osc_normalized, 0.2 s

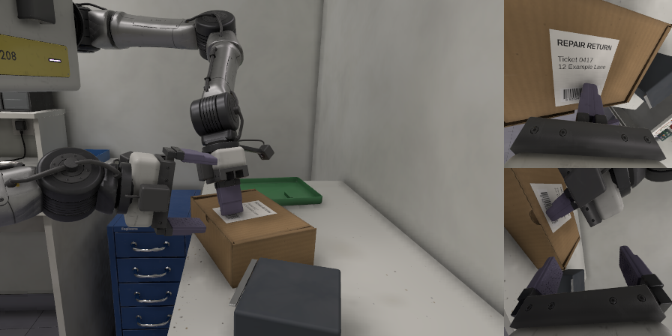R 487 -184 926, 83 53 -17, 15 9 98, 94. L 517 -86 867, 23 -26 -94, 48 -81 34, 0. Base. Camera 621 -644 1084, -12 96 -24, 99 13 3

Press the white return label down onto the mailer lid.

[0.000, 0.000, 0.000, 0.000, 0.000, 0.000, -1.00, -0.042, 0.044, 0.150, 0.000, 0.000, 0.000, 0.15, 0.000, 0.000, 0.000]
